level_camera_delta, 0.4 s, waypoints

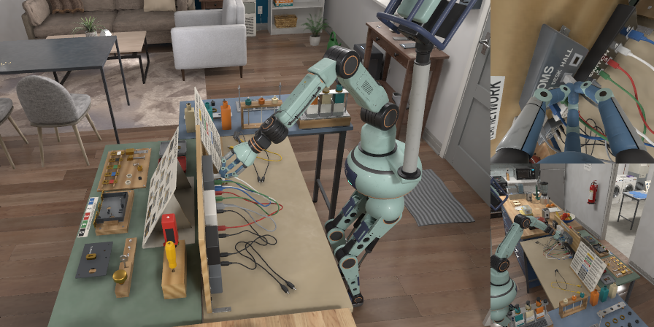R -98 889 1236, -75 66 -6, 66 75 5, 0, tips 0 -3 146, 7 6 148, -8 7 148. Base. Camera 1965, -1 57 82, 100 2 0

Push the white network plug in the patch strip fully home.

R508496502500501500520t500486500i509503499m492502498
